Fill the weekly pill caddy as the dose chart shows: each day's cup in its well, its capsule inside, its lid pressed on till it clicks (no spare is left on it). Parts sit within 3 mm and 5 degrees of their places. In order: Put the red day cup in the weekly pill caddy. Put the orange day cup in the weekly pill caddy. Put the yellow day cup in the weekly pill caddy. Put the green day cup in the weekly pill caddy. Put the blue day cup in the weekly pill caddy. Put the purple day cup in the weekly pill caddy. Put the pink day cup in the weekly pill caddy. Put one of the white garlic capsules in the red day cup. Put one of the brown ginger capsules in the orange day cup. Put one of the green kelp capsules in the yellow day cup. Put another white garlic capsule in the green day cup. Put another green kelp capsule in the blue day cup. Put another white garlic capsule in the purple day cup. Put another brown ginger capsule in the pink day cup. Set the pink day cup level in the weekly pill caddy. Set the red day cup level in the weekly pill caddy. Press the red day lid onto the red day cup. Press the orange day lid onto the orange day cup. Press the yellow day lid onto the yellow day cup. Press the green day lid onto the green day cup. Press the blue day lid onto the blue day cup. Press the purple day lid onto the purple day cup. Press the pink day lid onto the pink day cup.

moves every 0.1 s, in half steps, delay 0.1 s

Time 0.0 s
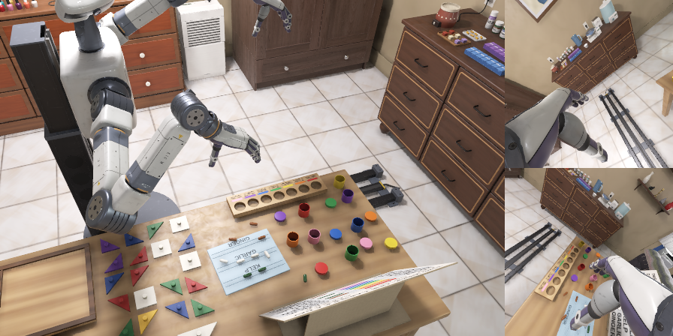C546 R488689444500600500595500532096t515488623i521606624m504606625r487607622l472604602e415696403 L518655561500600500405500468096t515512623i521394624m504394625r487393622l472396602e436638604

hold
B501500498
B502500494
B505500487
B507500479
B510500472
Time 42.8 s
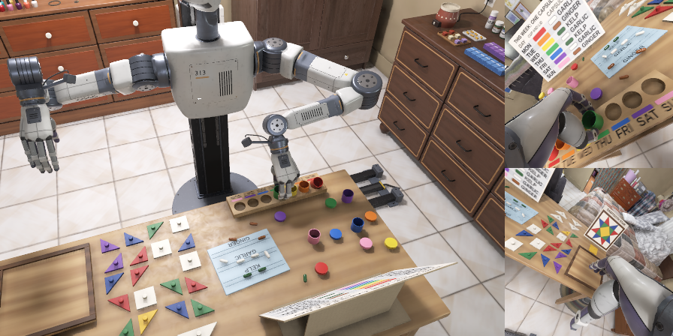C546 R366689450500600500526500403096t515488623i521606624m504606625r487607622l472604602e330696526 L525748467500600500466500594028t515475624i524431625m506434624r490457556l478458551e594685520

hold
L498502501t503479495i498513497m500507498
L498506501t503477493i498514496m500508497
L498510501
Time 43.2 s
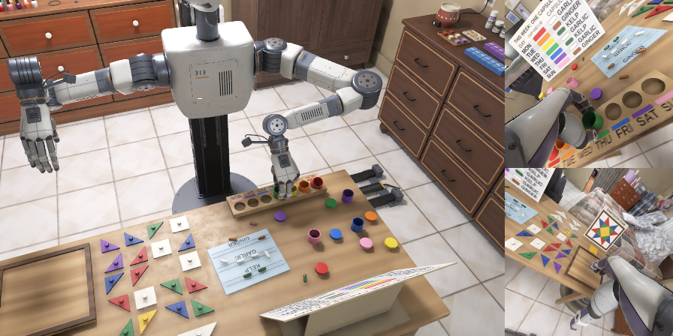C546 R366689450500600500526500403096t515488623i521606624m504606625r487607622l472604602e330696526 L525748467500600500466500594028t515475624i524431625m506433625r490457556l478458551e594685520

L498514501
L498516501m500509497
hold
hold
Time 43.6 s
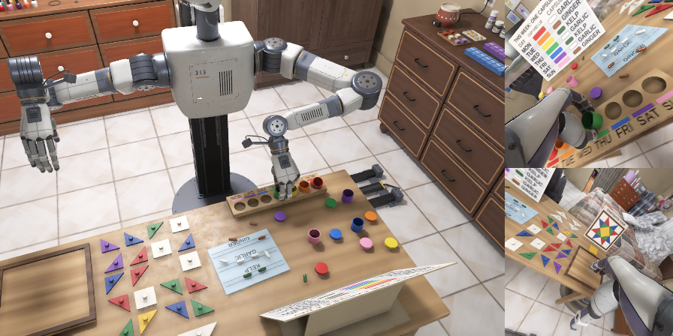C546 R366689450500600500526500403096t515488623i521606624m504606625r487607622l472604602e330696526 L525750467500600500466500594028t514475624i524431625m506433625r490457556l478458551e594686520

L500500500t505479495i499513497m500508498
L500500500t505478494m500508497
hold
Li498514496
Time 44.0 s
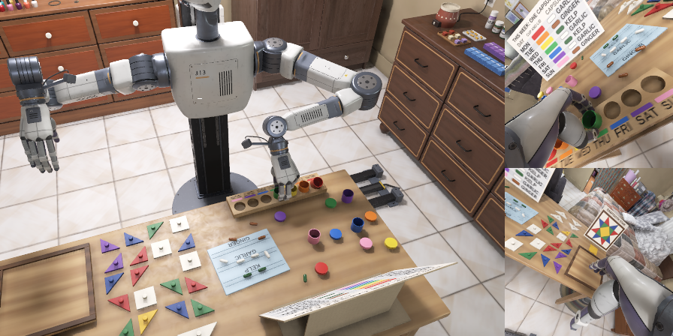C546 R366689450500600500526500403096t515488623i521606624m504606625r487607622l472604602e330696526 L525750467500600500466500594028t515475624i524431625m506434625r490457556l478458551e594686520

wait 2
Lt502484496i498510497m500506498
Lt501495499i499503499m500502499
Lt500501500i500499500m500499500
L498500501t500503500i500497500m500497500
Lt500505500i500495500m500494500
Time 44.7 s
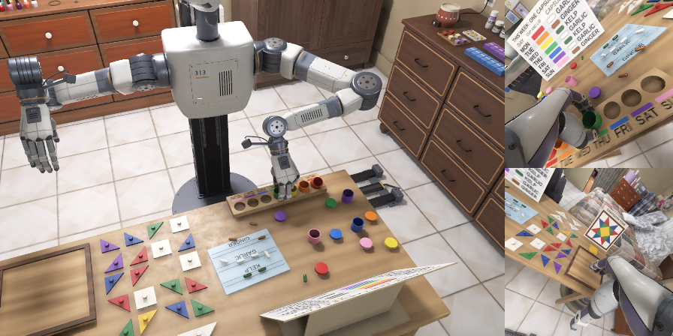C546 R366689450500600500526500403096t515488623i521606624m504606625r487607622l472604602e330696526 L525750467500600500466500594031t515477624i524430625m506432625r490457556l478458551e593686520

Lt500508500i500492500m500491500r500501502l500502504
Lt500505500i500495500r500502506l500501503
Li500497500r500501504l501501506
Lr500503504l501501504
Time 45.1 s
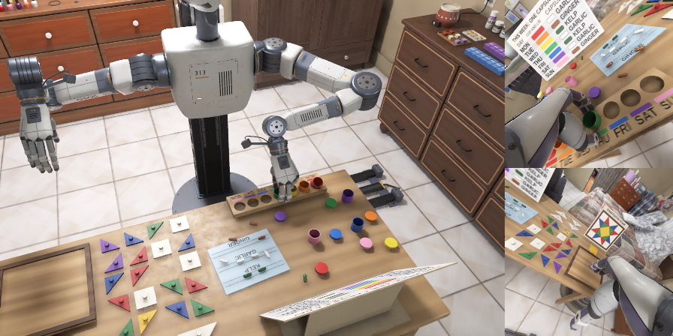C546 R366689450500600500526500403096t515488623i521606624m504606625r487607622l472604602e330696526 L525750467500600500466500594045t515483624i524423625m506423625r490459560l478460554e593686520

Li500501500r500502504l501501504
L502494499l500500502
L505474497
L518456491r500499502l500500501
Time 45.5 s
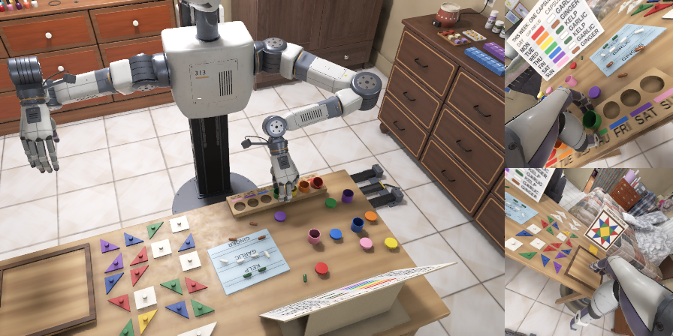C546 R366689450500600500526500403096t515488623i521606624m504606625r487607622l472604602e330696526 L525749467500600500466500594046t515484624i524423625m506423625r490461564l479461559e594685520

L548456475
L577470457
L600486445
L610496442
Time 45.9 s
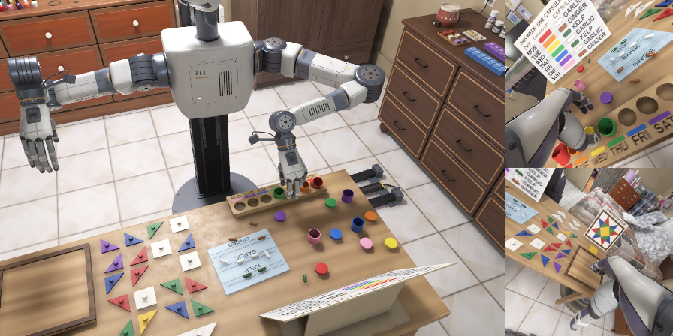C546 R366689450500600500526500403096t515488623i521606624m504606625r487607622l472604602e330696526 L535742462500600500466500594046t515484624i524423625m506423625r490460566l479461560e599681529

L612500441
L612498441498502501500
L611498440
L611500440
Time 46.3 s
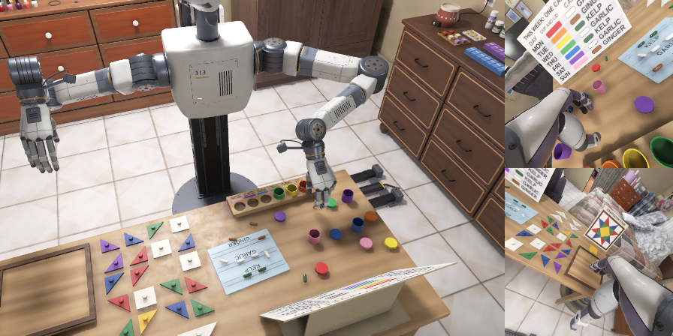C546 R366689450500600500526500403096t515488623i521606624m504606625r487607622l472604602e330696526 L556742451500600500467499594046t515484624i524423625m506423625r490460566l479461560e602680538

L607502442
L601502447e501494502
L589504454
L571508463
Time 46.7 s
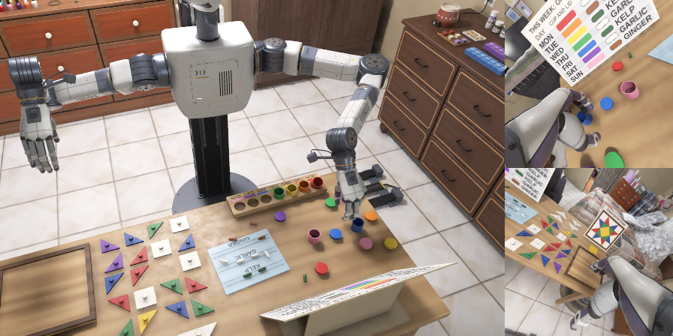C546 R366689450500600500526500403096t515488623i521606624m504606625r487607622l472604602e330695526 L576742441499600500467499594046t515484624i524423625m506423625r490460566l479461560e603680539

L546518476
L525520487
L509516495
hold
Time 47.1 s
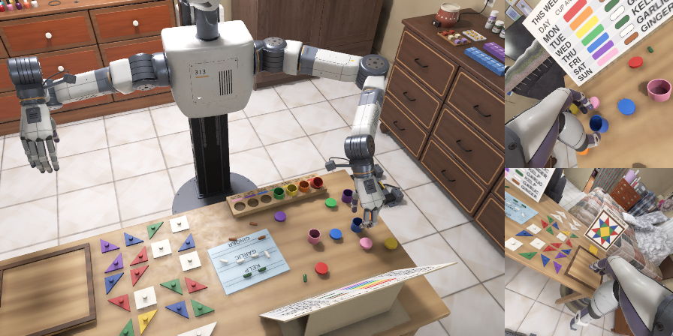C546 R366689450500600500526500403096t515488623i521606624m504606625r487607622l472604602e330696526 L585745436499600500467500594046t515484624i524423625m506423625r490460566l479461560e602681538

hold
L500500500
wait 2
L500502500
L500516500
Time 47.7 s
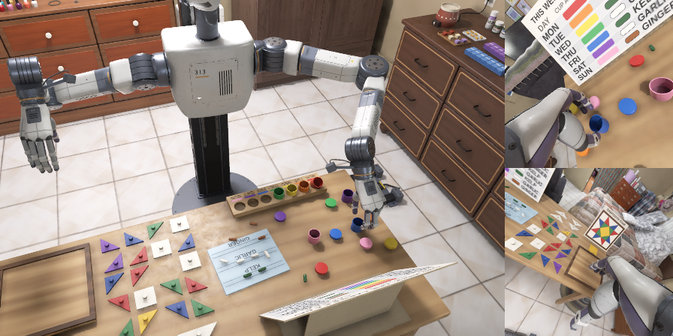C546 R366689450500600500526500403096t515488623i521606624m504606625r487607622l472604602e330696526 L585745436500600500467500594046t515484624i524423625m506423625r490460566l479461560e602681538

L501530502
L501536502
L500530500
L500520500
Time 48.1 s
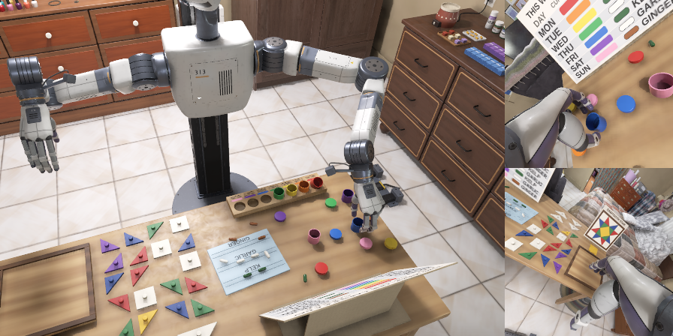C546 R366689450500600500526500403096t515488623i521606624m504606625r487607622l472604602e330696526 L585750436500600500467500594046t515484624i524423625m506423625r490460566l479461560e602683537

hold
hold
hold
Lt500489500i500510500m500511500
Lt501494500i499503500m500502500l500500499
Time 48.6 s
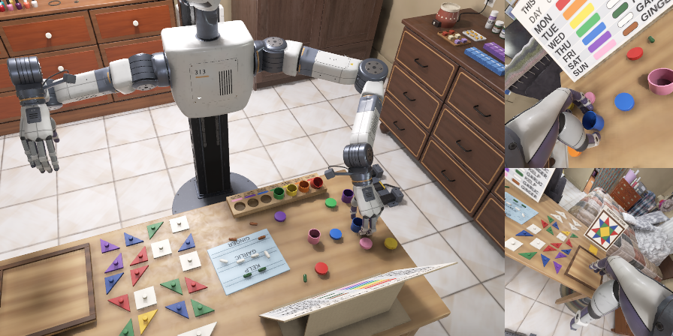C546 R366689450500600500526500403096t515488623i521606624m504606625r487607622l472604602e330696526 L585752436500600500467500594045t515483624i524424625m506423625r490460566l479461560e602683537

Lt500497500i500504500m500502500l501500500
L500500500i500501500m500504500
Lt500501500i500501500m500504500
Lm500504500
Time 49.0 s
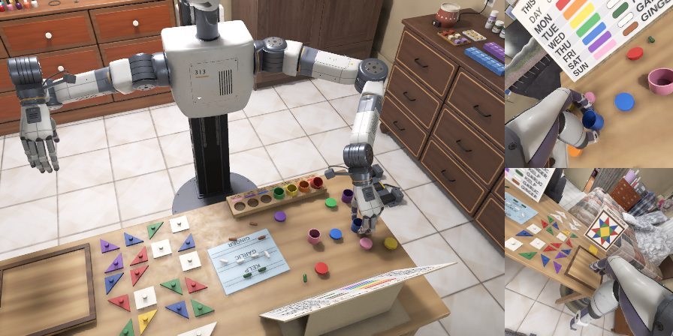C546 R366689450500600500526500403096t515488623i521606624m504606625r487607622l472604602e330696526 L585752436500600500467500594034t515478624i524429626m506430625r490460566l479461560e602683537

Lt501493499i499504499
Lt501484497i499509498m500505498r500500497l500500498
Lt502479495i499511498m500508497
Li499511497m500508497r500500497l500500497
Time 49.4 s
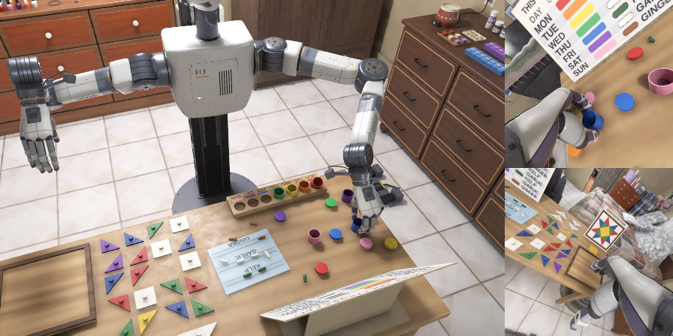C546 R366689450500600500526500403096t515488623i521606624m504606625r487607622l472604602e330696526 L585752436500600500467500594029t515475624i524430625m506432625r490460564l479461558e602683537

L500488500t502480495i499513497m500509497r500500497
L500468500t502480494i498514497m500510497r500500497l501500498
L487444505t502479494r500500497l501499498
L464430514r500500497l500499498
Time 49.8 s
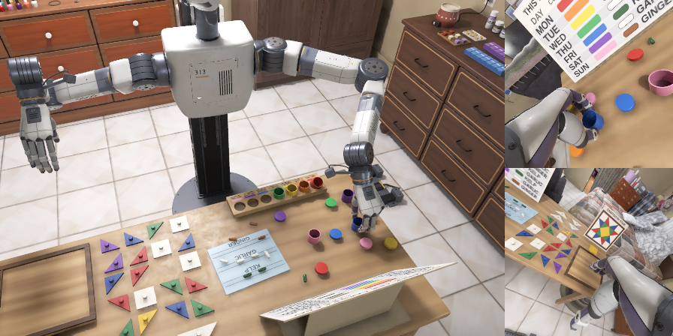C546 R366689450500600500526500403096t515488623i521606624m504606625r487607622l472604602e330696526 L585749436500600500467500594028t515475624i524431626m506433624r490460561l479461556e602682538

L434438525t502478493l500500498
Re498500501 L410462536r500499497l500500498e499482498
L391486542l500499498
L384498545t502479494m499508497
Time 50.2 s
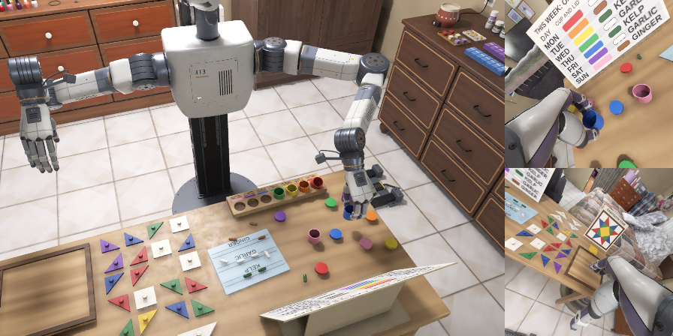C546 R366689450500600500526500403096t515488623i521606624m504606625r487607622l472604602e330696526 L572739441500600499467500594028t515475624i524431626m506433625r491459558l479460553e602679538

L382500546
L382500546t502480494i499513496m500508497r499499499l500499499
L382500546
L384500545
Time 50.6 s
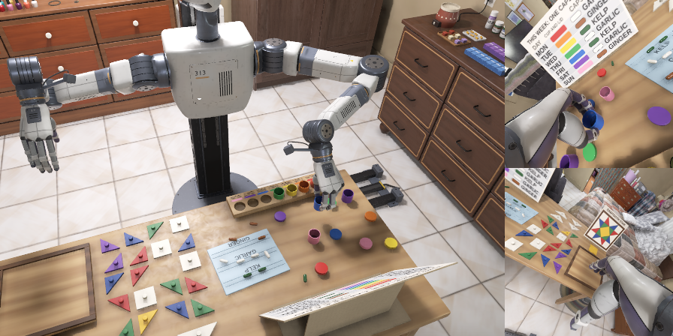C546 R366689450500600500526500403096t515488623i521606624m504606625r487607622l472604602e330695526 L550738450500600499467501594028t515475624i524431626m506433625r490458556l478458551e600679531

L384500545i498512497r500498500e465498433
L389500542e457496427
L401502539
L414506534
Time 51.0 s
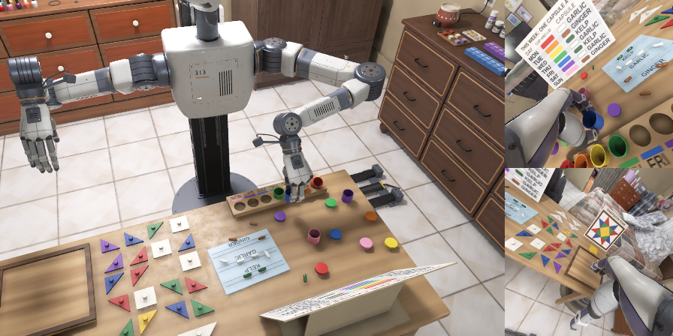C546 R366689450500600500526500403096t515488623i521606624m504606625r487607622l472604602e330695526 L528738458500600499467501594028t515475624i524431626m506433625r490457556l478458551e593679518

L431512527
L448522521
L466528513
L485526506
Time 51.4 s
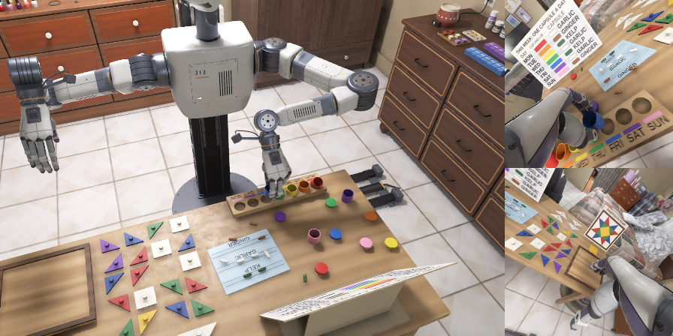C546 R366689450500600500526500403096t515488623i521606624m504606625r487607622l472604602e330695526 L515741462500600500467500594028t515475624i524431626m506433625r490457556l478458551e586682510

L496520502
hold
hold
hold
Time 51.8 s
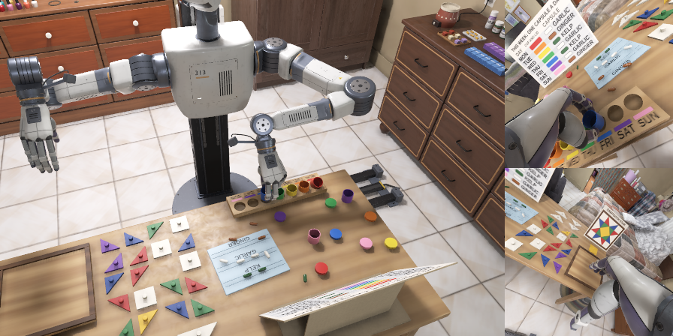C546 R366689450500600500526500403096t515488623i521606624m504606625r487607622l472604602e330695526 L514744463500600500467500594028t515475624i524431626m506433625r490457556l478458551e586683509

L500500500
L500504500
L501508502
L499512503
L501512502
L500512500
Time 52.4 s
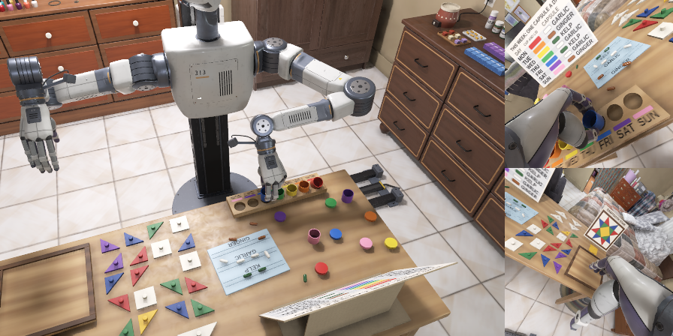C546 R366689450500600500526500403096t515488623i521606624m504606625r487607622l472604602e330695526 L514746463500600500467500594028t515475624i524431626m506433625r490457556l478458551e586684509

L500512500
L500512500
L500514500
L500514500
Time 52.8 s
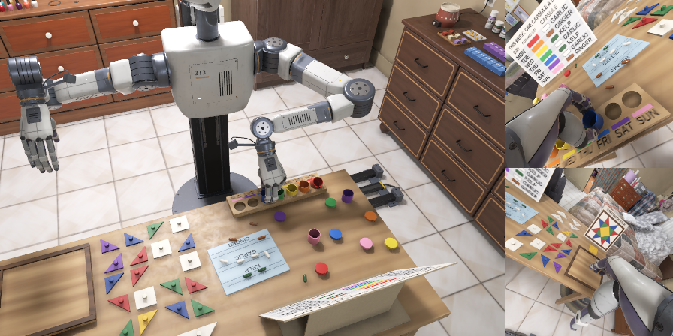C546 R366689450500600500526500403096t515488623i521606624m504606625r487607622l472604602e330695526 L514748463500600500467500594028t515475624i524431626m506433625r490457556l478458551e586686509

L500512500t503479494i498513496
hold
hold
L500504500
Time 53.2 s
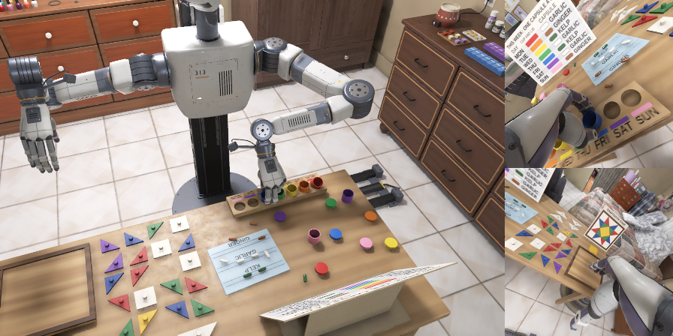C546 R366689450500600500526500403096t515488623i521606624m504606625r487607622l472604602e330695526 L514750463500600500467500594028t515475624i524431625m506433625r490457556l478458551e586686509

Lt504477493i498514496m499509497
hold
L500500500
hold
hold
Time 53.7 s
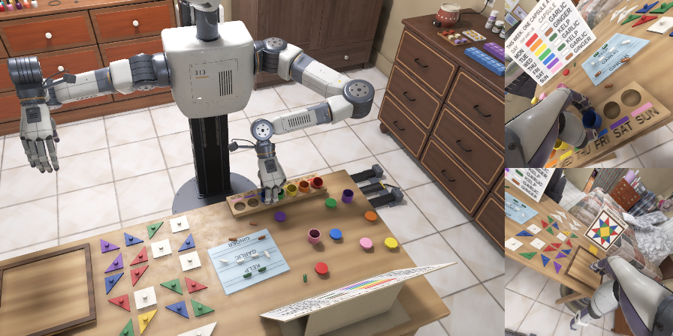C546 R366689450500600500526500403096t515488623i521606624m504606625r487607622l472604602e330695526 L514750463500600500467500594027t516475624i524431625m505434625r490457556l478458551e586686509

hold
Lt501486496i499509498m500505498
L500502500t500498500i500502500m500501500
L500504500t500502500i500498500m500498500
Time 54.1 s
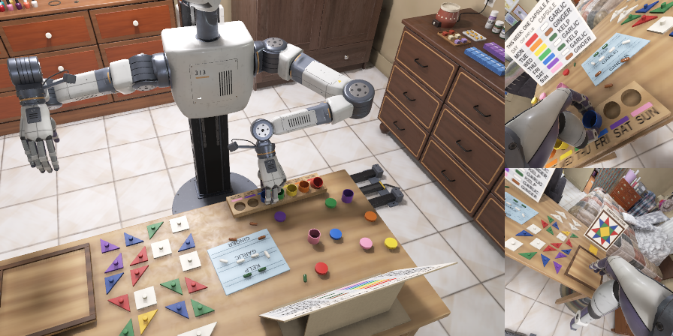C546 R366689450500600500526500403096t515488623i521606624m504606625r487607622l472604602e330695526 L514750463500600500467500594029t516476624i524431625m505434625r490457556l478458551e585686509

Lt500503500i500496500m500496500
Lt500507500i500492500m500491500r500501501l500501501
Lt500508500i500492500m500491500r500500503l500500503
Lt500508500i500492500m501494500r500501504l500501504
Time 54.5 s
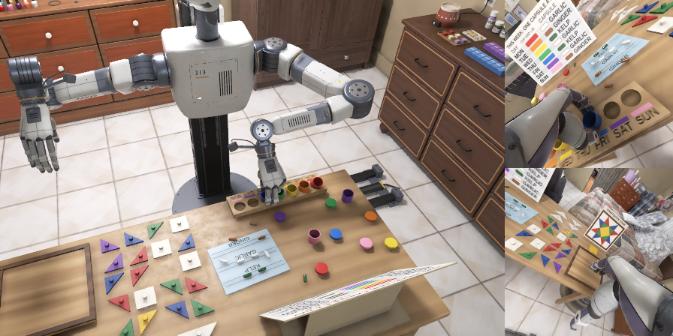C546 R366689450500600500526500403096t515488623i521606624m504606625r487607622l472604602e330695526 L514750463500600500467500594041t515481624i524424625m505425625r490457557l478459552e585686509

Lt500506500i500498500m501498500r500501503
Lt499506501i500501500r500502506l501503504
Li500502500l501502503
L501494502500498500500r500502503l501501503
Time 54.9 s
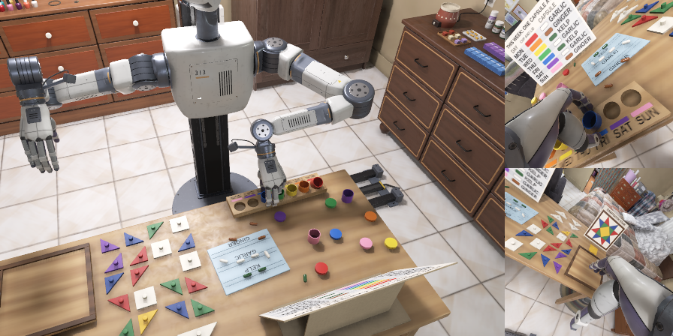C546 R366689450500600500526500403096t515488623i521606624m504606625r487607622l472604602e330695526 L514750463500600500467500594047t515484624i524422625m506423625r490459564l479461557e585686509

L505472502i500501500r500500502
L525454500500496500500t500501500r500500501
L562452501500494500500t500497500r500500501l500500501
L595468504500492500500t500496500
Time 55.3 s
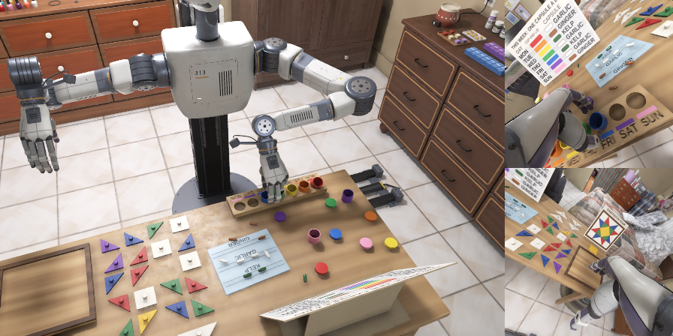C546 R366689450500600500526500403096t515488623i521606624m504606625r487607622l472604602e330695526 L519743463500600500465500594049t515487625i524423625m506423625r490460566l479461559e589682513

L617486504500492500500
L626496504500492500500
L629500505500492500500
L629500505500490500500
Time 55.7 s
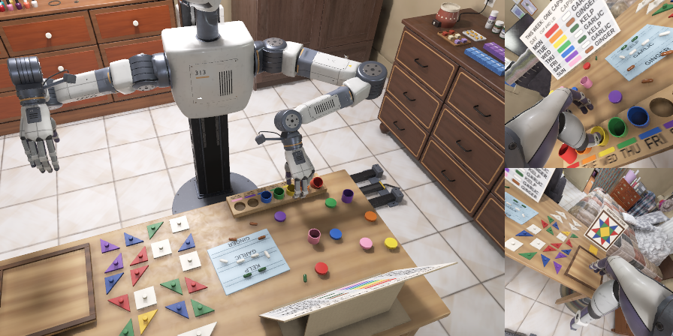C546 R366689450500600500526500403096t515488623i521606624m504606625r487607622l472604602e330695526 L542741464499600500460500592046t515484625i524423625m506423625r490460566l479461560e601681534

L629500505500490500500
L629500505499490498500
L626500504499490498500
L615502503500492500500
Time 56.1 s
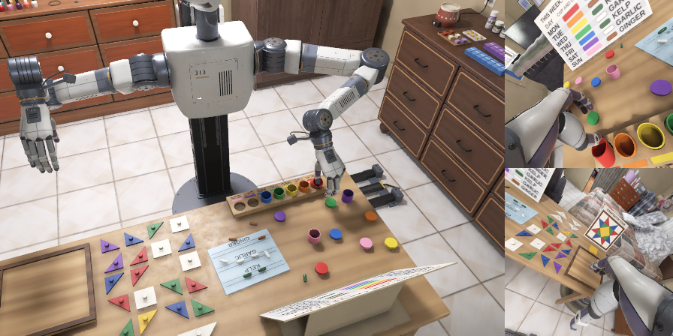C546 R366689450500600500526500403096t515488623i521606624m504606625r487607622l472604602e330695526 L566741466500600500454500589046t515484625i524423625m506423625r490460566l479461560e606680553

L598504503500494500500
L578510502500494500500
L551518503
L528520501
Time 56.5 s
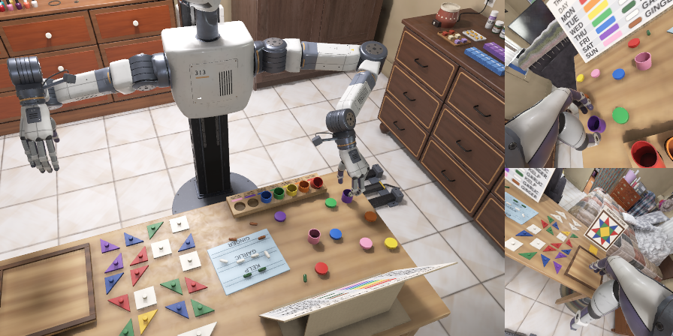C546 R366689450500600500526500403096t515488623i521606624m504606625r487607622l472604602e330695526 L582743467499600500451499587046t515484625i524423625m506423625r490460566l479461560e607681562

L510514502
hold
hold
L499516498e501496493
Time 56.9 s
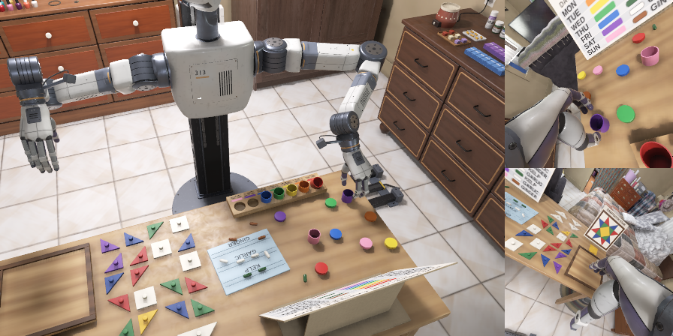C546 R366689450500600500526500403096t515488623i521606624m504606625r487607622l472604602e330695526 L583745467499600500450500587046t515484625i524423625m506423625r490460566l479461560e607681563

L499532498
L499540498
L500534500
L500520500
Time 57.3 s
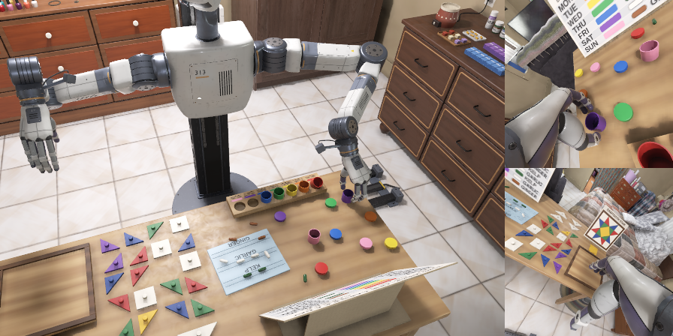C546 R366689450500600500526500403096t515488623i521606624m504606625r487607622l472604602e330695526 L583751467499600500450499587046t515484625i524423625m506423625r490460566l479461560e607682561

L500508500
hold
hold
Lt500489500i500511500m500511501
Lt501494499i499503500m500502500
